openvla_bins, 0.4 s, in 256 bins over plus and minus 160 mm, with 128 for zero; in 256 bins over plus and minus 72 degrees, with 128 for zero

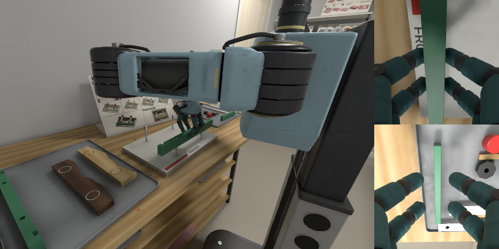R 239 -131 999, -4 92 39, -74 -29 61, 25, tips 19 -21 131, 19 20 131, -19 21 131, -19 -21 131. L 11 27 669, -2 92 38, -78 -25 57, 13, tips 19 13 130, 19 -16 131, -19 -15 131, -19 14 130. Base. Camera 376, 4 -92 -39

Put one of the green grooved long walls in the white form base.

128 128 128 128 128 128 57 128 128 128 128 128 128 128 128 128 128 128 128 127 143 134 128 129 128 0 128 128 128 128 128 128 128 128 128 128 128 128 128 128 128
